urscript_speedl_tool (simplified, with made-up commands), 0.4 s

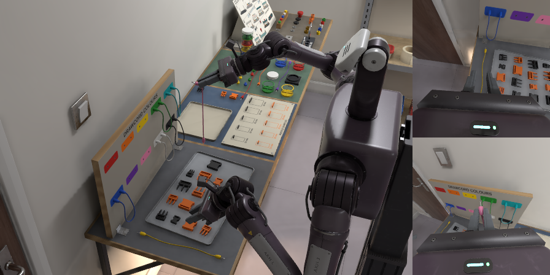R -17 881 1399, -90 43 -5, -6 1 100, 9. L -47 1109 1000, -65 73 20, 29 0 96, 24. Base. Camera 1276, 0 63 78, 100 0 0

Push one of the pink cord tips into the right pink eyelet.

right: speedl(in_tool([-0.011, -0.026, 0.022, 0.02, -0.04, 0.00]), a=5)
right: rq_move(255)
left: speedl(in_tool([0.000, 0.044, 0.022, -0.12, 0.00, 0.13]), a=5)
left: rq_move(125)
set_base([0.000, 0.001, 0.000])
